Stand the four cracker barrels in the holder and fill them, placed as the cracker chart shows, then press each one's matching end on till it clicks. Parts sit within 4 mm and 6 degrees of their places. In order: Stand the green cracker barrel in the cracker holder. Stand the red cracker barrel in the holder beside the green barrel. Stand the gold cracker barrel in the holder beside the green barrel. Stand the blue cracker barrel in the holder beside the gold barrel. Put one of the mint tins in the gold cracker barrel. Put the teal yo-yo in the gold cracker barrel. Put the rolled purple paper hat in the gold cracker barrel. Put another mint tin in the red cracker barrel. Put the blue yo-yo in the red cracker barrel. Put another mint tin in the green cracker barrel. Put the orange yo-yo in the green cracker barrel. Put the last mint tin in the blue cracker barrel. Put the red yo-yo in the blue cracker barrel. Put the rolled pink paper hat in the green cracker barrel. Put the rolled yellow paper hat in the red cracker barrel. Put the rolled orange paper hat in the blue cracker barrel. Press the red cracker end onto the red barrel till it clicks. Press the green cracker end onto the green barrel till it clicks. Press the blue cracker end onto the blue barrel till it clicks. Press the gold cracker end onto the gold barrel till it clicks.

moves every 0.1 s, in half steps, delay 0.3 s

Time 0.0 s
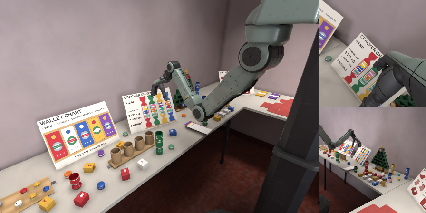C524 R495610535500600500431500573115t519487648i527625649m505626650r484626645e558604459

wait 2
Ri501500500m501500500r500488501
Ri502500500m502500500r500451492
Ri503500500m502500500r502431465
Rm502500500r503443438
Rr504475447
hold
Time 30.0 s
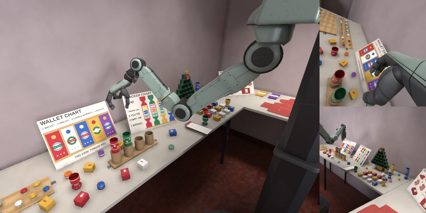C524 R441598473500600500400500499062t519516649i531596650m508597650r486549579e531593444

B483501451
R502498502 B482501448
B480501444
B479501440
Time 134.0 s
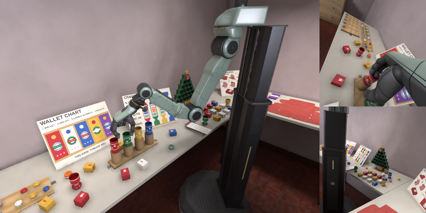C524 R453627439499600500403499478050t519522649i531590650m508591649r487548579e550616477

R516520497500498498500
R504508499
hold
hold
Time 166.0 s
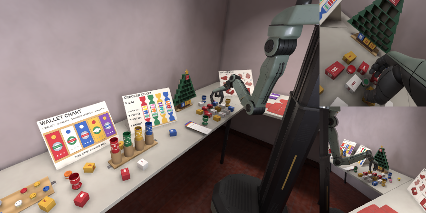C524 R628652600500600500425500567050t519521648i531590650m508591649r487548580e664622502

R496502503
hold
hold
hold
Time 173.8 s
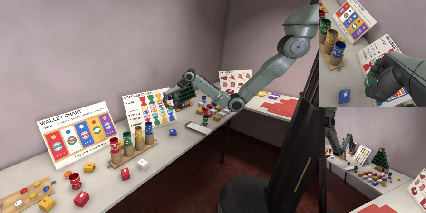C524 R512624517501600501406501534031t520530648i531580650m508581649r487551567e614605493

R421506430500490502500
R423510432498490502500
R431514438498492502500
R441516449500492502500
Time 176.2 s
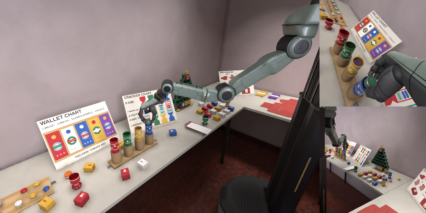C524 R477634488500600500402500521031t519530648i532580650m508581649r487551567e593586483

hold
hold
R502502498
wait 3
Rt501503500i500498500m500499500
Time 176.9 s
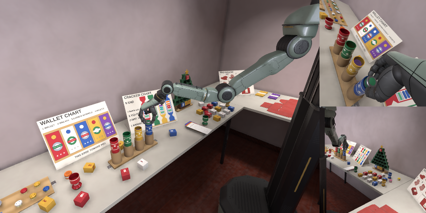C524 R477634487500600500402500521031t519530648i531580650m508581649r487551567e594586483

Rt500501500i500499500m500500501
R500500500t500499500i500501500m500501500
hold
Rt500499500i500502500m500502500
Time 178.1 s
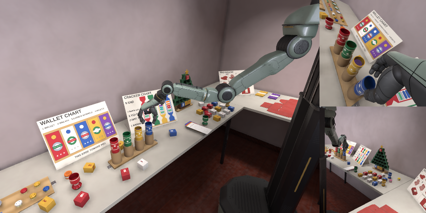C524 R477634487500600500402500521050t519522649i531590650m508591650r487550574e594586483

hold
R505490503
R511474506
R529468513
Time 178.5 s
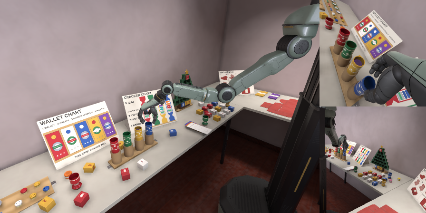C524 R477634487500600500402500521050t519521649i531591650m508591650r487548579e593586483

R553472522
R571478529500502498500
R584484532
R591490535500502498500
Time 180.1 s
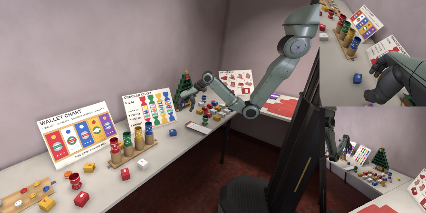C524 R547626514499600500404499527050t519522649i531591650m508591650r487548579e644620489

R564528524
R542530516
R520520508
hold
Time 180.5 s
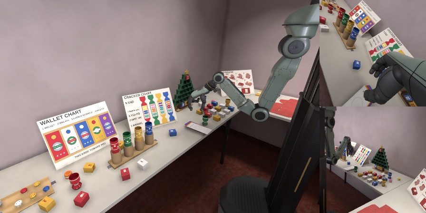C524 R565630520499600500404499528050t519522649i531591650m508591650r487548579e659623487

hold
hold
B501500499
B504500493
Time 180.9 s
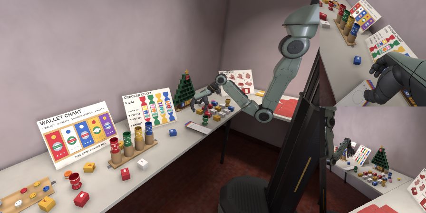C524 R567632521500600500404500528050t519522649i531591650m508591650r487548579e662623486

B511500482
B518499469
R497504505 B525499457
R499502504498502500500 B530499449
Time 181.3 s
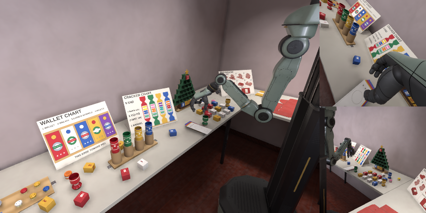C524 R567632525500600500405500530050t519522649i531591650m508591650r487548579e660623487

B533498444
R500500502 B535498439
B536498440
B535498442
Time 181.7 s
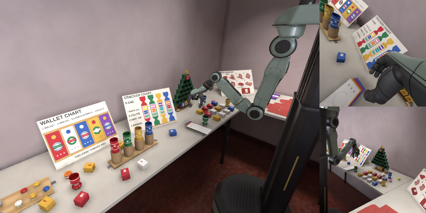C524 R564632548500600500411500545050t519522649i531591650m508591650r487548579e651623497

B533498446
B529498453
B523499463
B516499474
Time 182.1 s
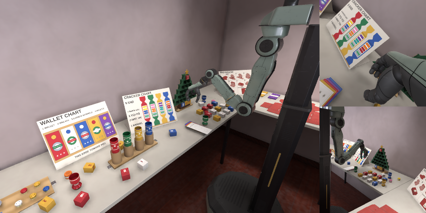C524 R566632576500600499420500560050t519522649i531591650m508591650r487548579e642623511

R501498496 B509499485
R499498494
hold
hold
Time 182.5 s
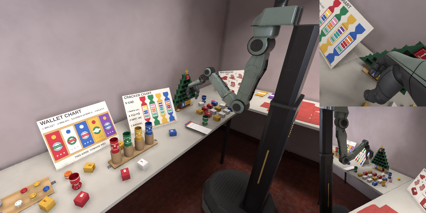C524 R568633590500600499426500567050t519522649i531591650m508591650r487548579e638623518

hold
hold
R520500506500502500500 B500500500
R543502510
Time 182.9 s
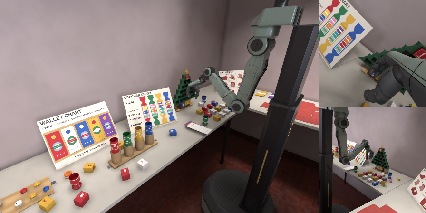C524 R568632590500600500426500567050t519522649i531591650m508591650r487548579e638623518

R562504516500504500500
R576510522500506500500
R582522524500506500500
R584532524500506498500
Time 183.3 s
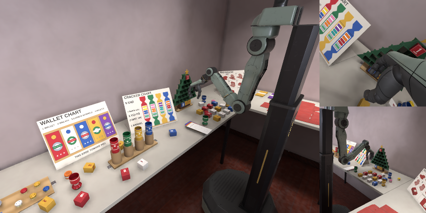C524 R576633592500600500427500568050t519522649i531591650m508591650r487548579e641624516

R578544521
R569558519502504498500
R554570516502504500500
R541576510
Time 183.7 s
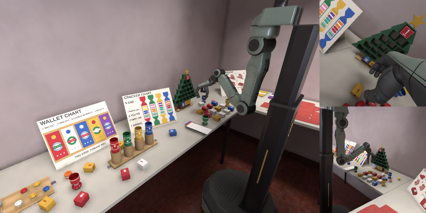C524 R594640596500600499429500571050t519522649i531591650m508591650r487548579e646624509

R525572505502502498500
R513562504
R504550501
R502536500
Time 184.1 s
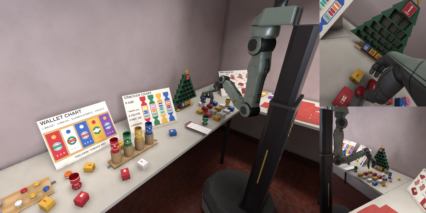C524 R604655599500600500431500572050t519522649i531591650m508591650r487548579e648624501

R500520500500502500500
hold
hold
hold
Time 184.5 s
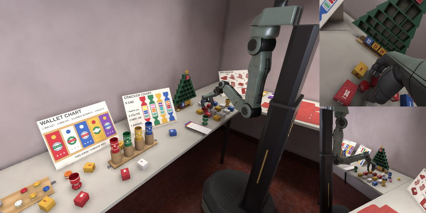C524 R605664599500600500431500573050t519522649i531591650m508591650r487548579e648624499

R500514498
R500530498
R500538498
R500538500
R502534500
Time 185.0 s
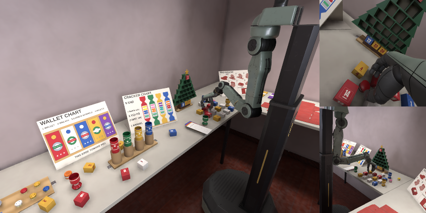C524 R605666599500600500432500573050t519522649i531591650m508591650r487548579e649624498

R502524500
R500512500
R500504500502500500500
hold
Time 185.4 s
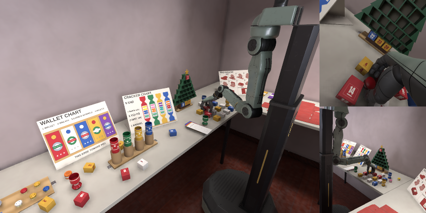C524 R605674599500600499431500573050t519522649i531591650m508591650r487548579e649623497

hold
Rt500502500i500498500m500498500
Rt500505500i500495500m500495500
Rt500505500i500495500m500495500
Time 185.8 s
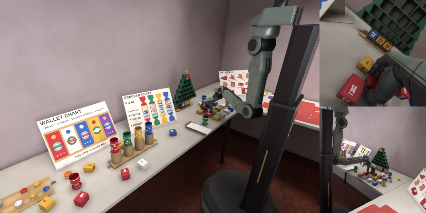C524 R605675599500600500432500573050t519522649i531591650m508591650r487548579e649623497

Rt500505500i500495500m500495500
Rt500504500i500495500m500495500
Rt500504500i500495500m500495500
Rt500504500i500495500m500495500
Rt500501500i500494500m500495500
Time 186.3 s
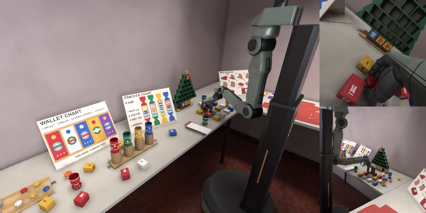C524 R605675599500600500432500573038t519527649i531584650m508585650r487548579e649623497

Rt500502500i500499500m500499500
Rt501507499i499498499m500499499r500500499
Rt501512497i499497498m500498498r500500496
Rm500496498
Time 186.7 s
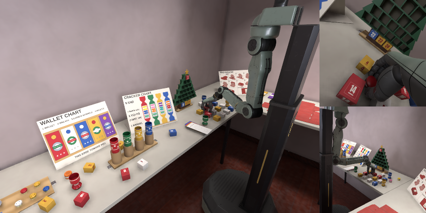C524 R605675599500600500432500573032t519528649i531579650m508580650r487548579e649623497

R500496500t501511498i500494499m500494499r500500496
R500474500t501510498r500500497
R498448500i499493499m499494498r500500497
R495424497r500501497
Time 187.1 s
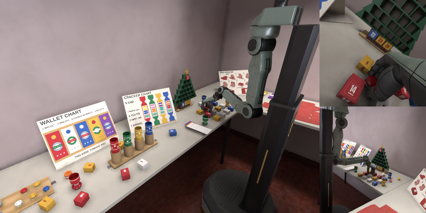C524 R605675599500600500431500573030t520531648i531581650m508581650r487548576e649623497

R490406492500498500500
R478402480498496500500r500501497
R463406467498494500500
R448418453498494500500r500501497
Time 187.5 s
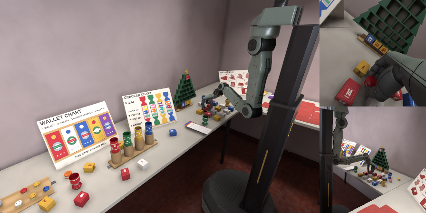C524 R604662598500600501431500573030t520531649i531580650m508580650r487549572e649624498

R438430445498492500500
R433442438498492500500
R427452433498492500500r500501499
R423460432498490500500
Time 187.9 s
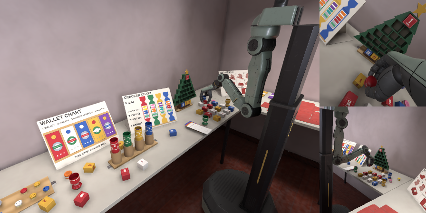C524 R595642590500600501429499570030t520530649i531580650m508580650r487550568e649624502

R421466430498490500500
R420470428498490502500
R420476426498488502500
R420480426498488500500
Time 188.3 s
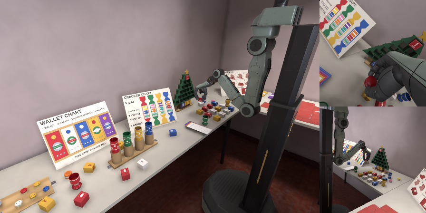C524 R579632576501600501424500565030t520530649i531580650m508580650r487551567e648624506

R418482429498490500500
R418484427498490502500
R418488427498490502500
R418490427498490500500
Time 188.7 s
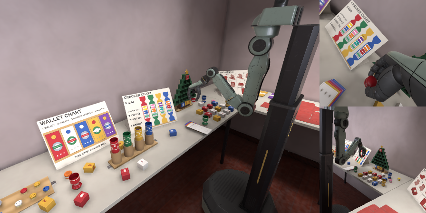C524 R561627560501600501419500559030t520530649i531580650m508580650r487551567e642624510

R418490427498490500500
R418492427498488502500
R418494427498488502500
R420496426498490500500
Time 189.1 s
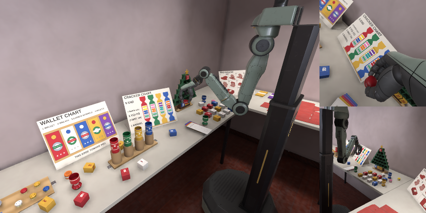C524 R543624544501600501415500553030t520530649i531580650m508580650r487551567e630623512

R420498426498490500500
R418498427498490502500
R418498427498490502500
R418500427498490502500
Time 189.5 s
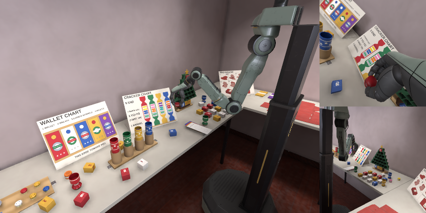C524 R524623528501600500411501546030t520530649i531580650m508580650r487551567e617620511

R418502427498490502500
R418502427500490502500
R418504427500490502500
R420508428498490502500t500510498m501496499
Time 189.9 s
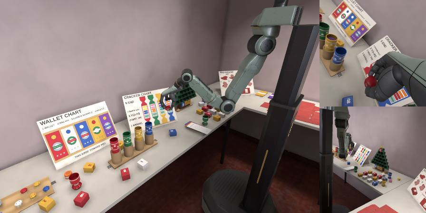C524 R506623512501600500408500540030t520530649i531580650m508580650r487551567e603615506

R423510432498490502500
R433514442498492502500
R448520453498492502500
R468526472
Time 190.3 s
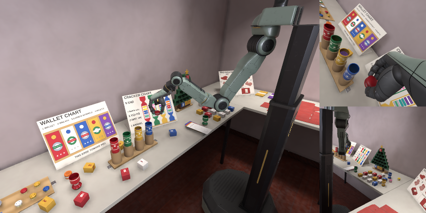C524 R488624496501600500406501533030t519530649i531580650m508580650r487551567e591607500

R485528487
R493518497
hold
R500500502
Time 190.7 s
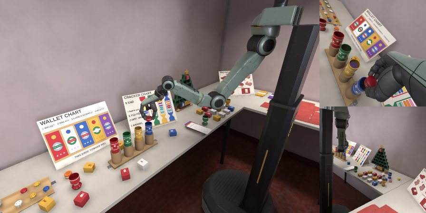C524 R478629487501600500404501529030t519530649i531580650m509580650r487551567e586604497

hold
hold
R500508502
R499516504
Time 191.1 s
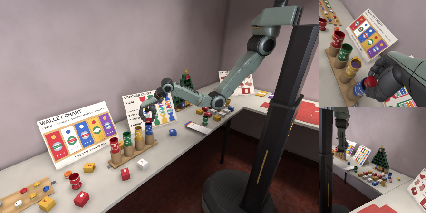C524 R477630487500600500404500529030t519530649i531580650m509580650r487551567e587604497

R501520504
R500516500
R500510500500498502500
hold
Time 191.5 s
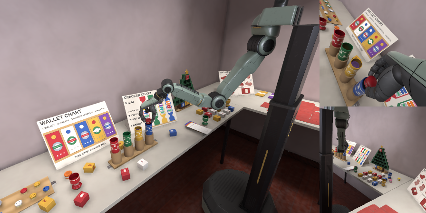C524 R477632487500600500404500529030t519530649i531580650m509580650r487551567e587605498

R502502500500500500500t502511498
R500502500
Rt501508499i499496499m499496499
Rt500503500i500499500m500499500
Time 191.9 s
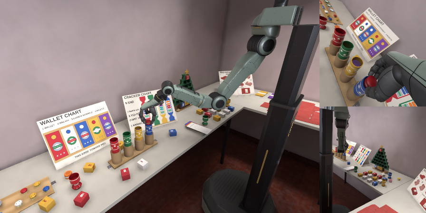C524 R477634487499600500404499528030t519530649i531580650m509580650r487551567e588605498

Rt499500500i500501500m500501500
hold
Rt500500499i500501500m500501500
Rt500499499i500501500m500502500
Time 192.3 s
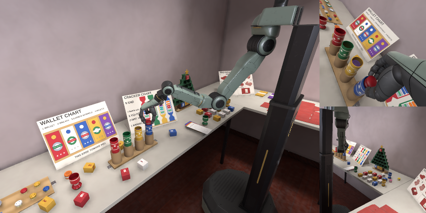C524 R477634487499600500404499528032t519529649i531580650m508580650r487551567e588605498

Rt500497500i500503500m500504501
Rt500493500i500507500m500509500r500499504
Rt501493500i500509500m500512500r500498506
Rt501496500i500506500m500510500r500499507
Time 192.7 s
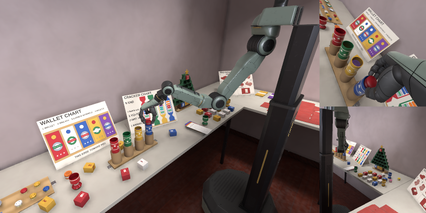C524 R477634487499600500404499528035t519528648i531582650m508582649r487551567e588605498

Rm500502500r500499507
R500498500m500498500r500499506
Rr500499504
hold
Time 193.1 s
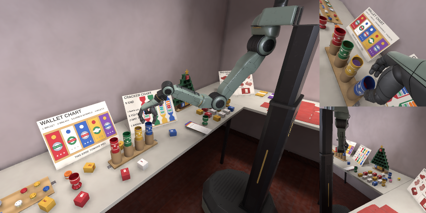C524 R477634487500600500404499528052t519521649i531590650m509594650r487550574e588605498

R500496502m500499500r500500501
R505484507
R516470517
R536470540500502500500
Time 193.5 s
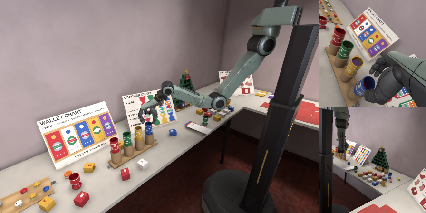C524 R477634487499600500404499528050t519521649i531590650m508591650r487548579e588605498

R555476562500504498500
R568484576500506498500
R571488580
R573492579500504498500
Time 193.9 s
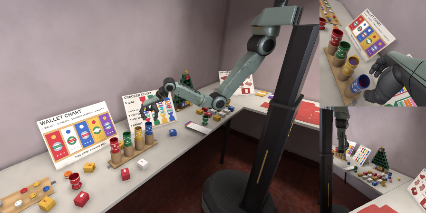C524 R483629494499600500404499529050t519521649i531591650m508591649r487549579e592609501

R571494580500506498500
R571496580502506498500
R573498581502504498500
R573498581500504498500
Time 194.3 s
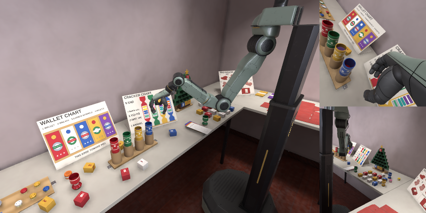C524 R499626510499600499405499532050t519521649i531591650m508591649r487549580e604615508

R573500581500506498500
R571500582502506498500
R571500580502504498500
R573500581502504498500
